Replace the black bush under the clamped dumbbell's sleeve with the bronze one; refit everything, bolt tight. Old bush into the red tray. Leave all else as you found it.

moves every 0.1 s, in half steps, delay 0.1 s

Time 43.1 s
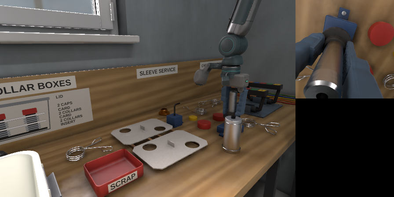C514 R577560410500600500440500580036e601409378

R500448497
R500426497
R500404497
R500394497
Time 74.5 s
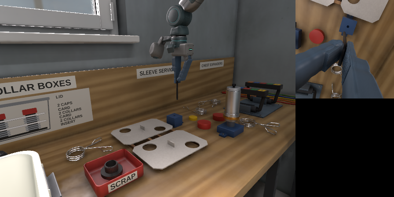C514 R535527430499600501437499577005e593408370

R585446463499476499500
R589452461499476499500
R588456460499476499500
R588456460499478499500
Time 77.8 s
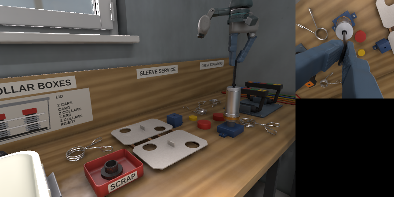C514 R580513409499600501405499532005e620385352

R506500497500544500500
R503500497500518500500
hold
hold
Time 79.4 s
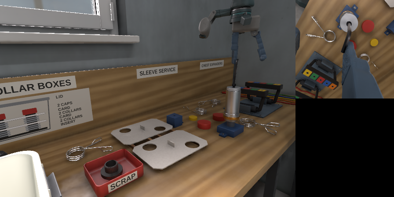C514 R586512412500600500412500548072e624384351

R494498432500486500500
R470498436500486500500
R457498452500486500500
R452500478500486500500
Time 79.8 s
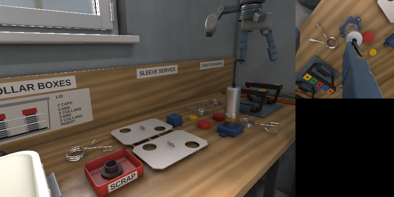C514 R583512400500600500408500539072e623382345

R455500506500486500500
R468498535499486501500
R483498557499486501500
R509498565499486501500
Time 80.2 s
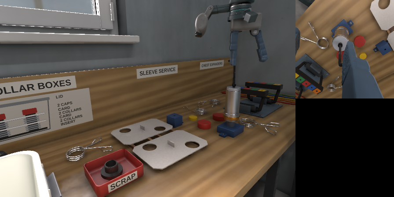C514 R575512403500600500404500529072e619384350

R527498564501486501500
R544496544501486501500
R550498518501486499500
R547498484501486499500
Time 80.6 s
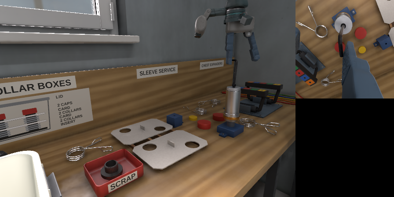C514 R581512415499600499402500519072e621386354

R535498456501486499500
R517496435500486500500
R498498428500486500500
R477498438500486500500
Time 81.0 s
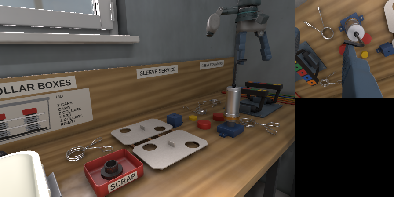C514 R587512406500600500400500509072e624382347

R462498456500486500500
R455498486500486500500
R456500516500486500500
R466500545499486501500
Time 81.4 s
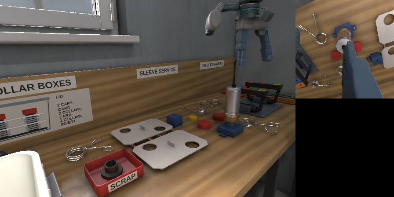C514 R579513399500600501400500499072e621383347

R478498559499486501500
R492498542
hold
hold
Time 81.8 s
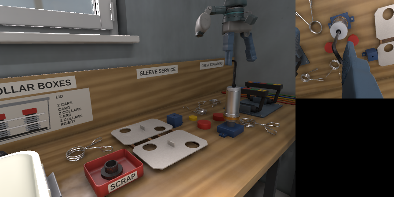C514 R575513409500600499400500491072e618386352

R501496496
hold
R504498510500496500500
R516498532500492500500
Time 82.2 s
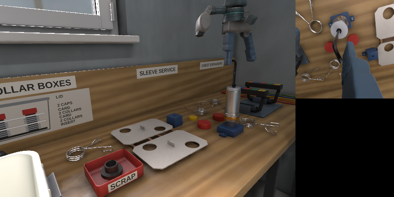C514 R575513409500600500400500491072e618386352

R530498541500488500500
R543498525500486500500
R549498496503486500500
R547496464503486500500
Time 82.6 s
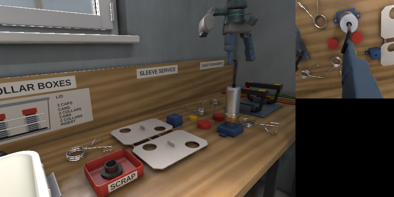C514 R581513415500600499402500482072e621386354

R535496442501486499500
R515498431500486500500
R494498435500484500500
R473498451499486499500
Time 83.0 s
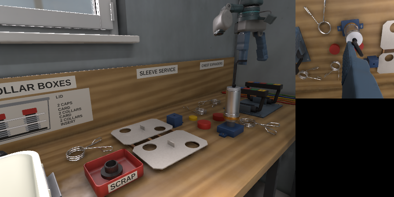C514 R587513404499600500404499472072e625382346

R459498476499486499500
R449500506500486500500
R452500534499486501500
R463498557499486501500
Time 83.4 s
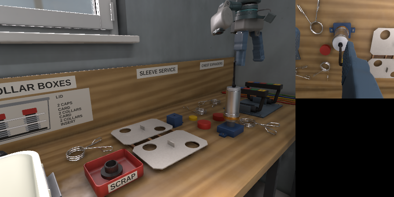C514 R578513401500600500407500462072e620384348

R483498565500486500500
R507498558501486501500
R528498539501486501500
R547496515501486501500
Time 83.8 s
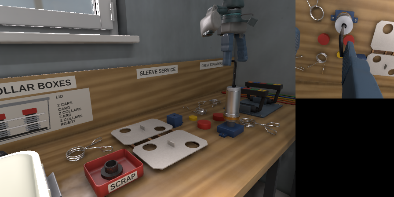C514 R576513414500600500412500453072e618387355

R554496488500486500500
R551498460501486499500
R539498443501486499500
R520498435501486499500
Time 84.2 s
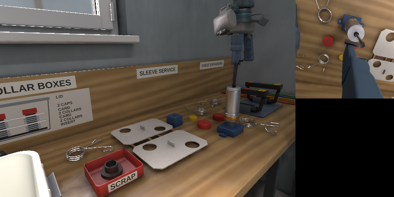C514 R586513410500600500417500444072e624383350

R496498442500486500500
R472498458500486500500
R453498485500486500500
R442498513499486499500
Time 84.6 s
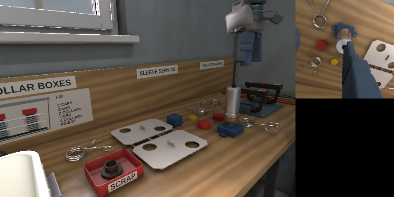C514 R584513401500600501423500436072e623382346

R445500536497486500500
R458500551499486501500
R478498548500488503500
R493496527
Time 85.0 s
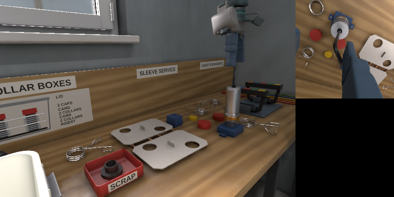C514 R573513409500600500430500429072e617386353

R500496506
hold
hold
hold
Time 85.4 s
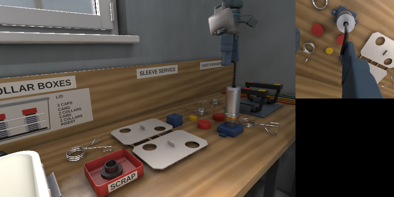C514 R573513411499600500431499427072e617387354

hold
R514502483499494496460
R527508473497488494460
R524506479497490497460
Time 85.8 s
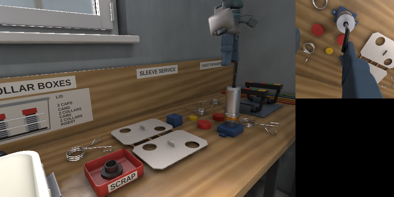C514 R575514409501600499433500426072e617386353

R513500496499496499460
R504498501500500500469
hold
hold
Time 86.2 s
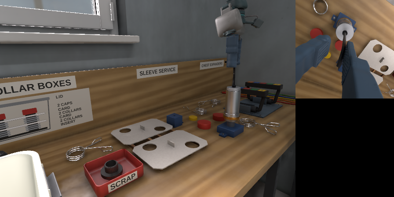C514 R577515408502600498436500424020e617386353

R501496496500500500480
hold
hold
R501498499
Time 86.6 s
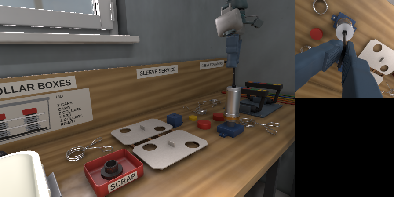C514 R577515408502600498436500424006e618386353

hold
hold
R507496496507532507500
R511496494511562514500
R511496497510578510500
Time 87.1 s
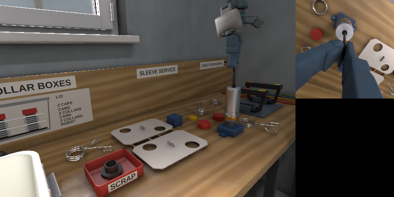C514 R578515408498600501425499434006e620384351

R507496499503578503500
R503498500499576499500
R503498500499574499500
R504498499500562500500
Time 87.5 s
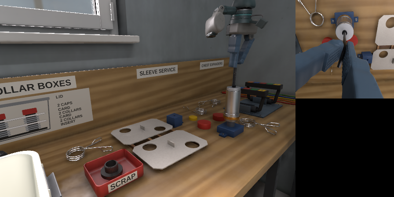C514 R579515408498600505401498483006e620384350

R504496499500548500500
R503496497500540500500
R503498497500540500500
R503498497500540500500
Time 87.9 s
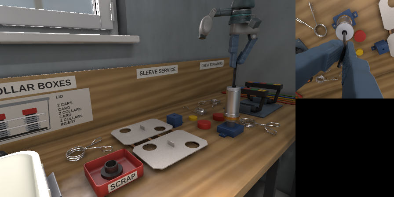C514 R579515408500600506402499518006e620384350

R503498497500540500500
R503498497500540500500
R503498497500540500500
R503498497500542500500
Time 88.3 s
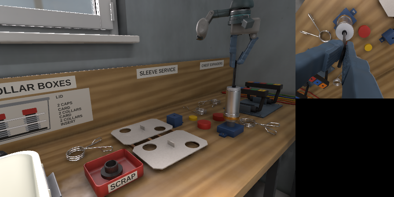C514 R580515408502600506411499545006e620384350

R503498497501540501500
R503498497501532501500
R503498497501522501500
R501498499500516500500
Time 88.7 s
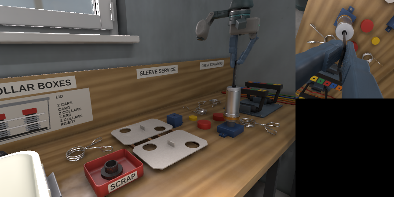C514 R580515408503600505423499564006e619384350

R500498497500516500500
R500498497501518501500
R501498496501518501500
R503498497501516501500
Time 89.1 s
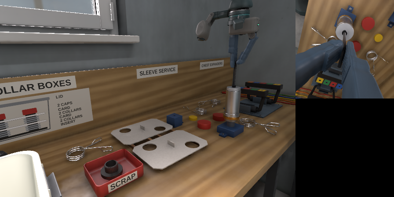C514 R580515408503600505430499571006e619384350

R503498497500516500500
R503498497501518501500
R501498499501518501500
R501498499501518501500
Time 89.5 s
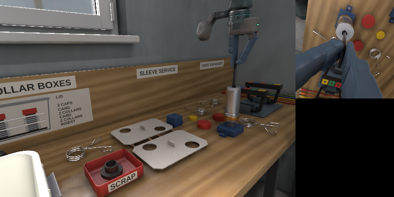C514 R580515408504600505436499577006e619385350

R503498497500518500500
R503498497500518500500
R501498496501518501500
R501498499500498500500
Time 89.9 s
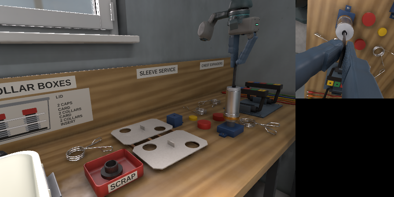C514 R580515408504600504443499582006e619385351

hold
hold
hold
hold
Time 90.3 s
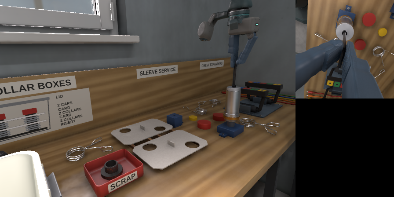C514 R580515408504600504441500581006e619385351

R500496497501490501500
R500494497503478500500
R500484497503480500500
R500470497
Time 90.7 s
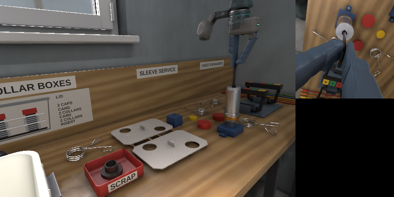C514 R580514408504600505433498574006e620384350

R499458499
R493454501
R470472510500502500500
R449500520
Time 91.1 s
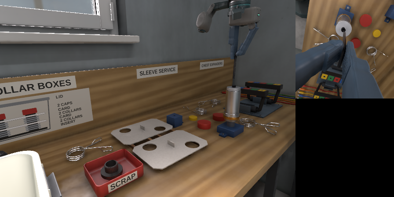C514 R578506409503600505433498574006e621383347

R425524533500504500500
R412534540499504501500
R407538540500504503500
R407538540501506501500
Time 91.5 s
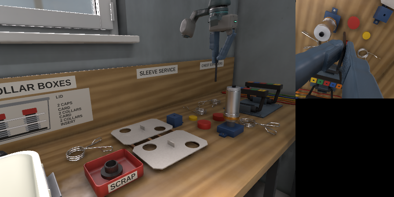C514 R561513417504600504435500576006e608391358

R405538539
R404538540501504501500
R407540540501504501500
R411542539503506503500
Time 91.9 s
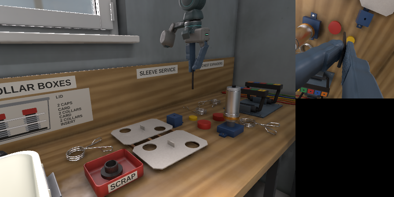C514 R541521426505600504438500579006e594405367

R424552531
R442560524
R469566514500502503500
R490560504
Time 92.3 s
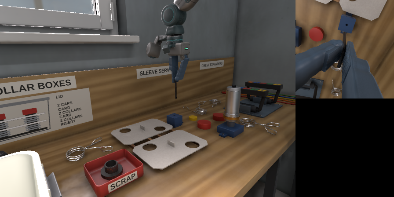C514 R528534432504600504440499580006e584418373

R501538499
hold
hold
hold
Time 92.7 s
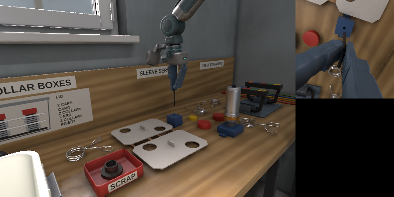C514 R528539432503600505440498580006e583421375

R501524499
R501548499
R501554499
R501536499500500500500
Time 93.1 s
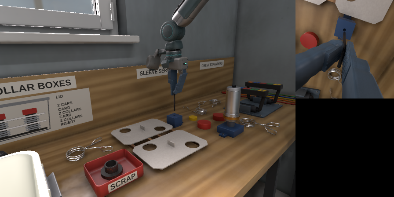C514 R528547432504600504440499580006e581425377

R503522497
R501514496
hold
hold
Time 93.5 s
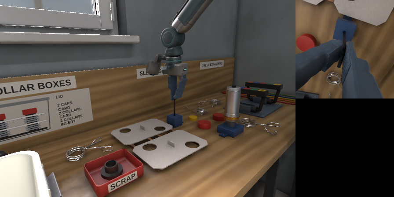C514 R528550432504600505440499580006e581427377

R501500496
R500496494
R500498494
R500502497
R501502499
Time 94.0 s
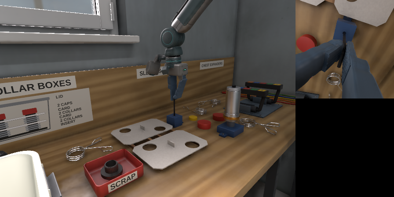C514 R528550432504600504440499580006e580427377

hold
hold
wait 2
R501514499
R501532499
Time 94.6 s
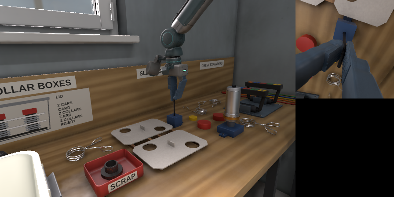C514 R528550432504600504440499580006e580428378

R501542499
R501536499
R501522499
R501510499500500500516
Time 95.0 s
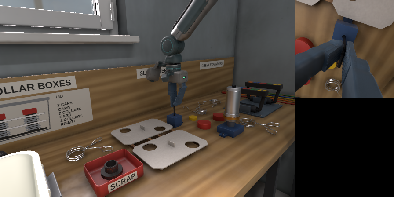C514 R528559432504600504440499580006e578433379

hold
hold
hold
hold
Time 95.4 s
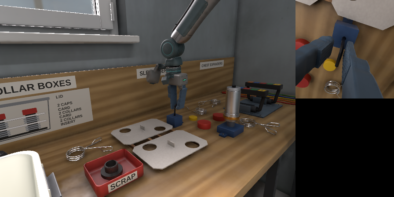C514 R528560432504600504440499580023e578433379

R499494501
R497492503
R497492503
hold
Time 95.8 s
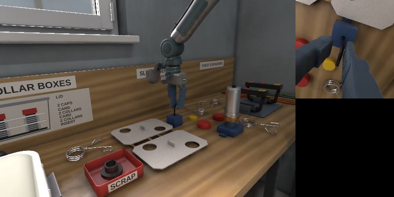C514 R528559433504600504440499580023e578434380

hold
hold
R503468497
R504442499500500500533
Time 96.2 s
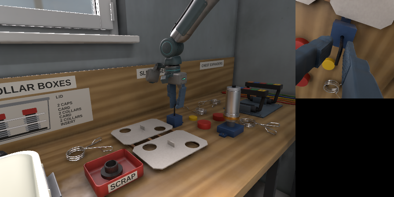C514 R528557433504600504440499580023e579432379

R510432504501498501500
R518448513501494501500
R537470528500480503500
R552494544500466506500
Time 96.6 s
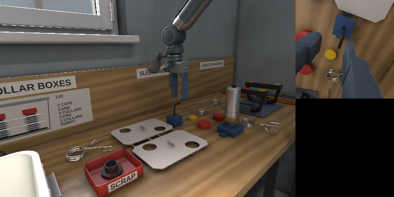C514 R533547437502600505433498574056e583425378

R565514554500456508500
R565528554500454508500
R554542542500464506500
R537552528500478503500
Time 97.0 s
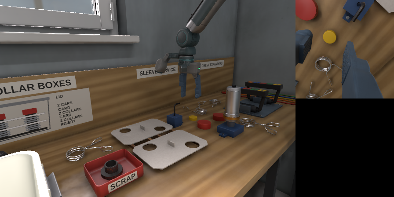C514 R544552446496600504416494554056e591426386

R518556513500486503500
R506552500500490503500
R501532496
hold
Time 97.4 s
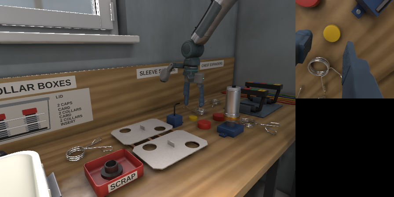C514 R546563448494600503412493547056e591433390

hold
hold
R503522497500500500497
R504546496
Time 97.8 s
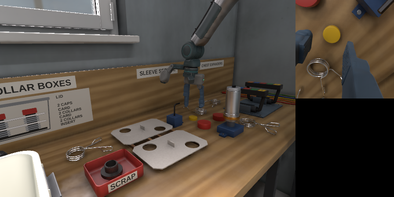C514 R546564448494600503412493547056e591434391

R504554493500500500497
R503544494503500500497
R501538496
R503534494
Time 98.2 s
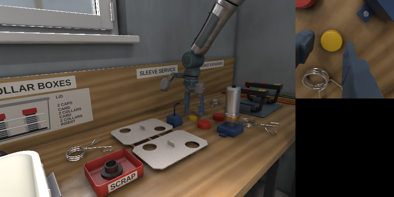C514 R547575447494600504412493547052e589441393

R504520496
R507506496
R506496497
hold
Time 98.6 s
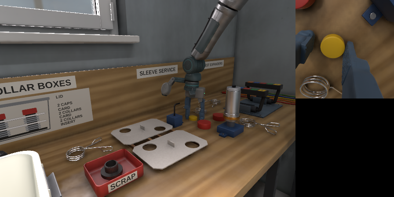C514 R548578447494600504412493547052e589442394

hold
R500498497500500500460
R500498497500500500460
R500496497500500500460
hold
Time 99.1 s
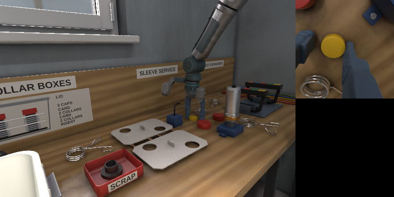C514 R548578447494600504412493547045e589442394

R500496497500500500461
hold
hold
hold
R501466499
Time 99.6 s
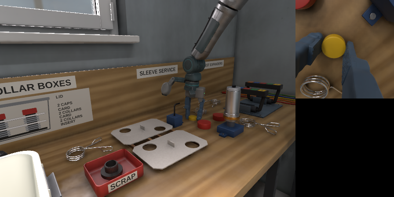C514 R548578447494600504412493547039e589442394

R501434499
R501406499
R504398493
R506392489
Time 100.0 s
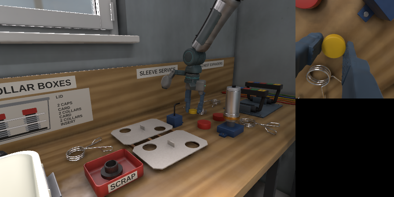C514 R548564447494600504412492547039e592430389

R511394480
R521400467
R531406457
R539414446
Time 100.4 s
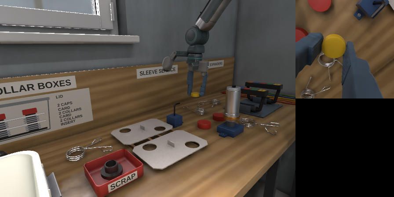C514 R551544442494600504412492547039e598414381

R546422439
R551432432
R553442426
R558458419
